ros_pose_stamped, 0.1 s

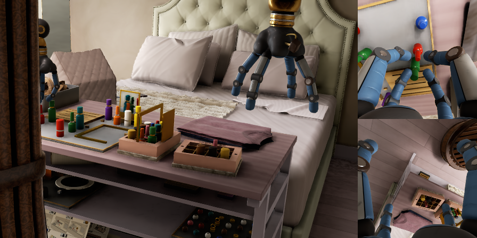R 414 -500 327, 0 0 -100, 0 100 0, 195, tips 0 -110 179, 109 0 179, 0 109 179, -109 0 179. L 440 565 122, 0 0 -100, -76 65 0, 43, tips 0 32 179, 32 0 179, 0 -31 179, -32 0 179. Base. Camera -594 -1002 553, 76 60 -26, 63 -77 6
right_pose: {position: {x: 0.4139, y: -0.5004, z: 0.3268}, orientation: {x: 0.000, y: -1.000, z: 0.000, w: 0.001}}
right_gripper: {position: 0.1954}
right_thumb: {thumb_x: 0.0000, thumb_y: -0.1096, thumb_z: 0.1789}
right_index: {index_x: 0.1094, index_y: 0.0000, index_z: 0.1790}
right_middle: {middle_x: 0.0000, middle_y: 0.1094, middle_z: 0.1790}
right_ring: {ring_x: -0.1094, ring_y: 0.0000, ring_z: 0.1790}
left_pose: {position: {x: 0.4396, y: 0.5653, z: 0.1221}, orientation: {x: 0.417, y: -0.909, z: 0.001, w: 0.002}}
left_gripper: {position: 0.0434}
left_thumb: {thumb_x: 0.0000, thumb_y: 0.0315, thumb_z: 0.1785}
left_index: {index_x: 0.0317, index_y: 0.0002, index_z: 0.1788}
left_middle: {middle_x: 0.0005, middle_y: -0.0315, middle_z: 0.1788}
left_ring: {ring_x: -0.0318, ring_y: 0.0003, ring_z: 0.1790}
base: {forward: 0.0000, left: 0.0000, turn_left: 0.000}

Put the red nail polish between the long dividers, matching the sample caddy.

right_pose: {position: {x: 0.4138, y: -0.5004, z: 0.3265}, orientation: {x: 0.000, y: -1.000, z: -0.001, w: 0.001}}
left_pose: {position: {x: 0.4389, y: 0.5678, z: 0.1163}, orientation: {x: 0.417, y: -0.909, z: 0.000, w: 0.002}}
left_gripper: {position: 0.0437}
left_thumb: {thumb_x: 0.0000, thumb_y: 0.0323, thumb_z: 0.1785}
left_index: {index_x: 0.0321, index_y: 0.0002, index_z: 0.1789}
left_middle: {middle_x: 0.0005, middle_y: -0.0316, middle_z: 0.1787}
left_ring: {ring_x: -0.0325, ring_y: 0.0003, ring_z: 0.1784}
base: {forward: 0.0000, left: 0.0001, turn_left: 0.000}
